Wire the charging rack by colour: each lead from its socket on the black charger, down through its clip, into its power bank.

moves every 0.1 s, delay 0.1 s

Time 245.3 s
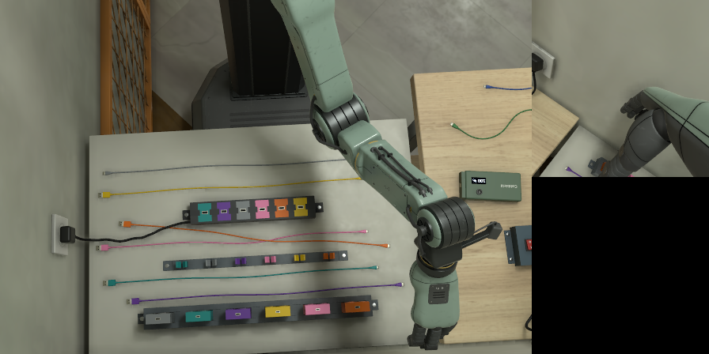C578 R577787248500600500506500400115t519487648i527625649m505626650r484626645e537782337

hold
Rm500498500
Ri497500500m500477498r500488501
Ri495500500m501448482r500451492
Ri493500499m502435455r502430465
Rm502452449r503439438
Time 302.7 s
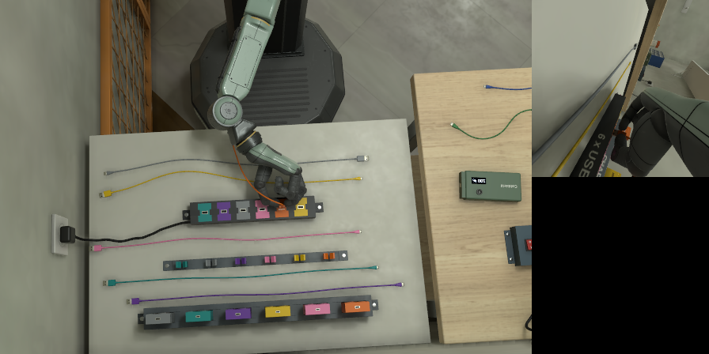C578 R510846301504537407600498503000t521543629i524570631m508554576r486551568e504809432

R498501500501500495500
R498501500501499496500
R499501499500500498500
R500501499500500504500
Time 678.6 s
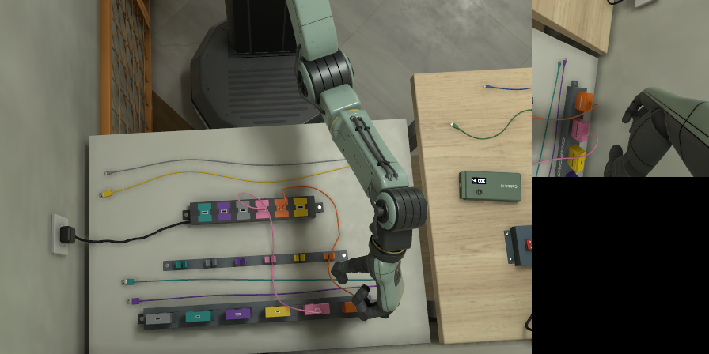C578 R541799251441575472567527430027t522524629i522587631m508553589r487549580e526782358

R489506507508484490500i500495500
R489506507508484490500t500505500i500495500
R489506508507484489500t500505500i500496500
R488507509507483489500t501497500i501497499m500500499r500500499
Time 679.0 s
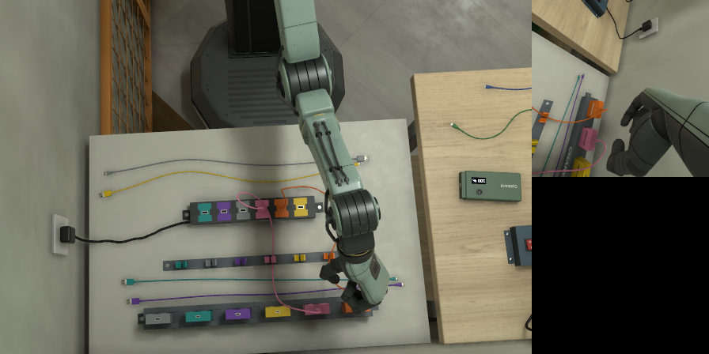C578 R537802255464588468587520456013t522534629i523579631m508553589r487549580e516783357

R488508510506483489500t500496500i500499500m500499500r500499500
R488508510506484489500t500499500i500499500
R487508511506484489500t500503500m500500501
R487508512505483488500t500505500
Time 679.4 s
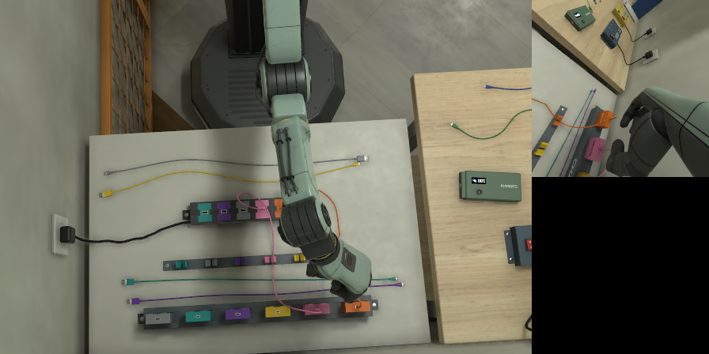C578 R533805260487594469598507482012t522533629i523577630m508552589r487548580e506784356

R488508513504484488500t500502499i500497499m500501500r500501499
R488507512504486489500t500505498i501493498m500500497r500500497
R491504509503490492500t500501500i500501500m500501500r500501500
R494502506502494495500i500502501m500500501r500500501
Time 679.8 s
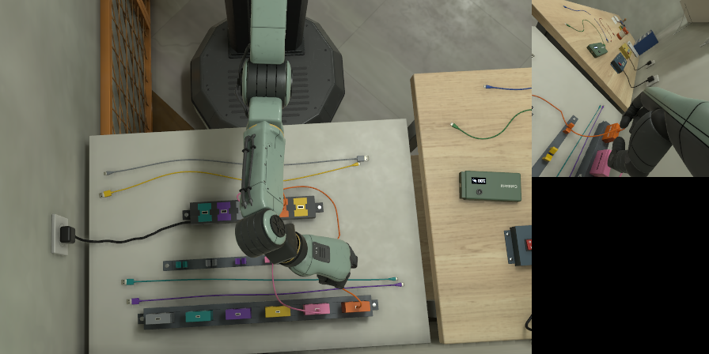C578 R529808265507596472600493502007t522537627i524573629m508552588r487548578e499783356

R497502503501497497500
hold
hold
hold
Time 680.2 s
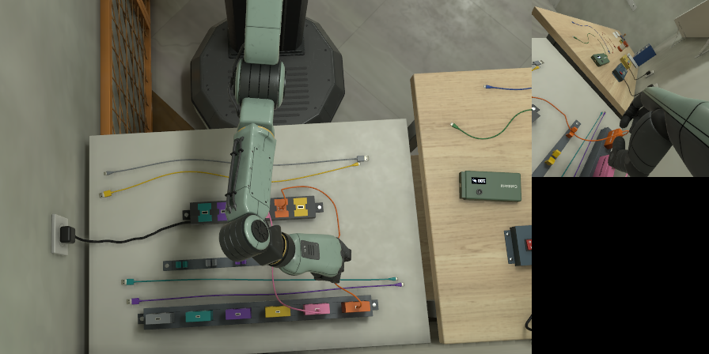C578 R528808266512595473599489506009t522536628i524576631m508553590r487548580e497783356

B504500500
B514500500
B528500500
B539500501
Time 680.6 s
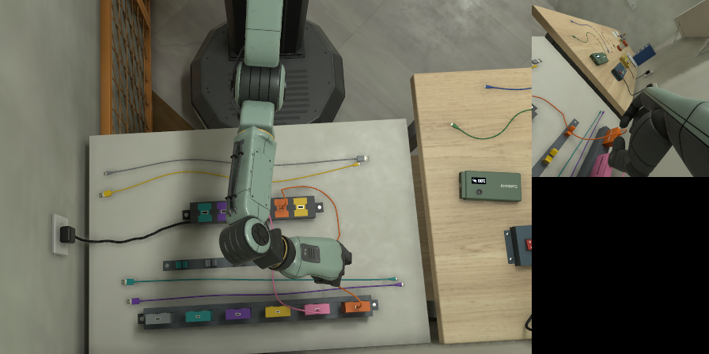C578 R529808258512595472599489506009t522536629i524576631m508553590r487548580e498783350

B546500501
B546500501
B540500501
B529500500
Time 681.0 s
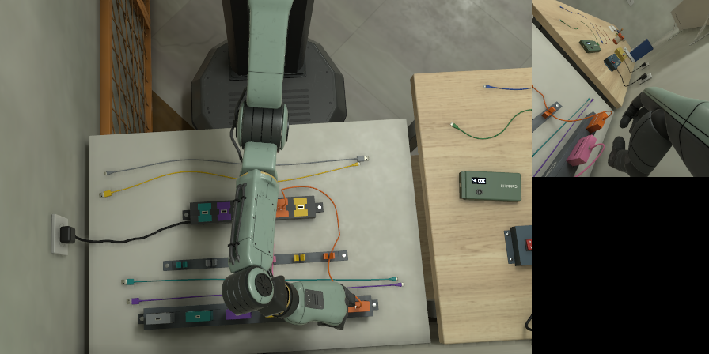C578 R530809239512596473599489506009t522536629i524576631m508553590r487548580e499783330

R500497504 B516500500
hold
hold
hold
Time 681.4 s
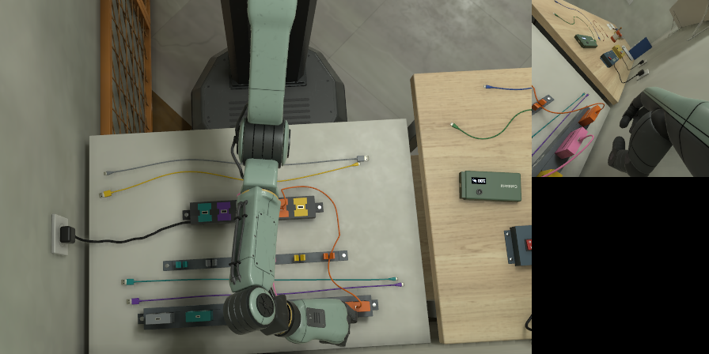C578 R530808236512596473599489506009t522536629i524576631m508553590r487548580e499783326

hold
hold
R500508498
R500515500
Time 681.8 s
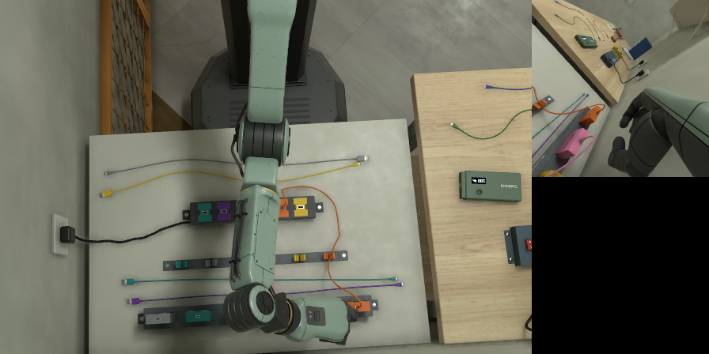C578 R530810236512596473599489506009t522536629i524576631m508553590r487548580e499783326

R500523500
R500529498
R500528498
R500523499
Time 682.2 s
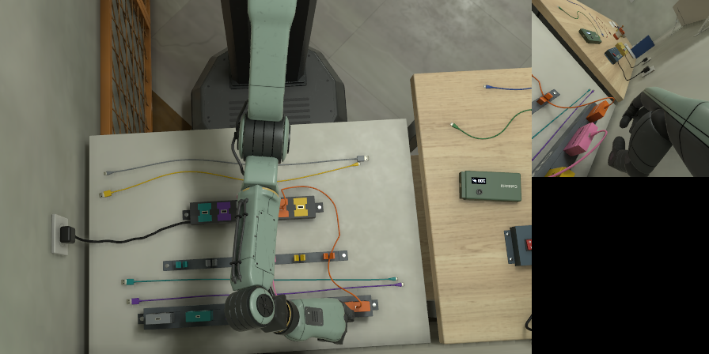C578 R530821235512596473599489506009t522536629i524576631m508553590r487548580e499785328

R500519500
R500517502
R499513503
R499509504
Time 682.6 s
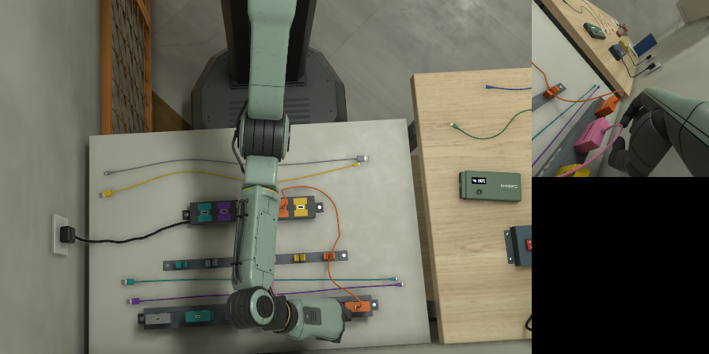C578 R530829236512596473599489506009t522536629i524576631m508553590r487548580e499786330

R500506504
R500504504
hold
hold
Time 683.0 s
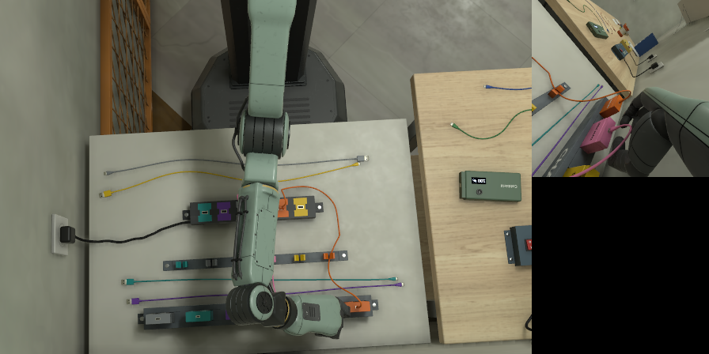C578 R530831238512596473599489506009t522536628i524576631m508553590r487548580e499788331

hold
R500500501t500503500i500497500
R500500503t500502499i500498499
R499499506t500505498i500495498m500500497r500500498
R499499506t500501500i500498500m500499500r499500500
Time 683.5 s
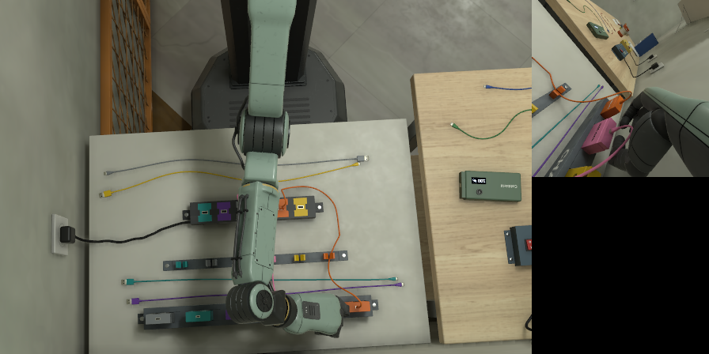C578 R530830239512595473599489506004t522540627i524573629m508553588r487548579e499789332

R499500506i500499500m500500501r499500500
R500500504t501503499i501496498m500500498r500500498
R500500502t500500501i500500501m500501501r501500501
Rt500501500i500498500m500501500r501500500
